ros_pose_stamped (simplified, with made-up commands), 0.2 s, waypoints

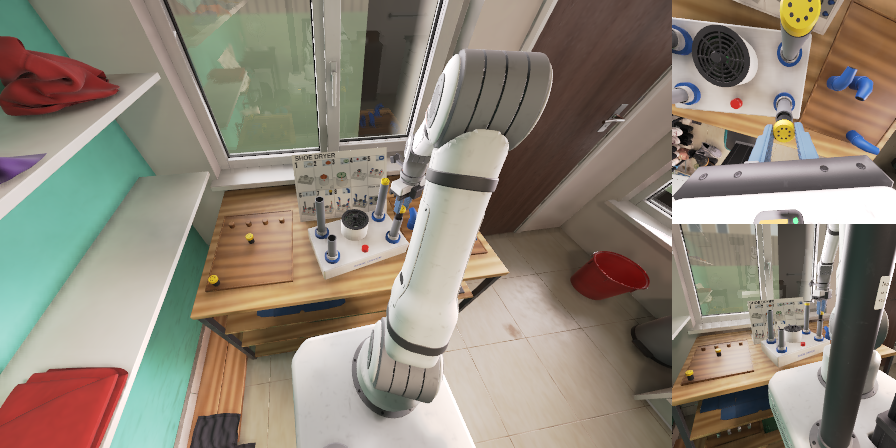R 500 -201 241, 0 0 -100, 34 -94 0, 29. Base. Head -12 49. Camera 0 134 790, 65 -13 -75, -20 -98 0
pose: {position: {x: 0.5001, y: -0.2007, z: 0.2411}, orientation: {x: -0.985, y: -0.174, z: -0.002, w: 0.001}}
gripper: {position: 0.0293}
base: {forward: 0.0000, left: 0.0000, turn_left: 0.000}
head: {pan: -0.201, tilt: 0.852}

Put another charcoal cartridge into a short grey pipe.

pose: {position: {x: 0.5002, y: -0.2008, z: 0.2346}, orientation: {x: -0.985, y: -0.174, z: -0.002, w: 0.001}}
gripper: {position: 0.0185}
base: {forward: 0.0002, left: 0.0000, turn_left: 0.000}
